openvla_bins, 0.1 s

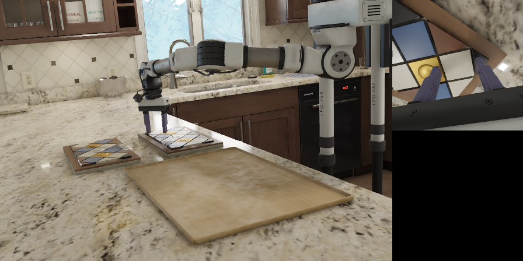R -149 -4 1579, 8 98 21, -93 0 38, 59. Base. Camera 348, -9 -97 -21

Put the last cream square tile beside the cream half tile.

128 128 128 128 128 128 148 128 128 128
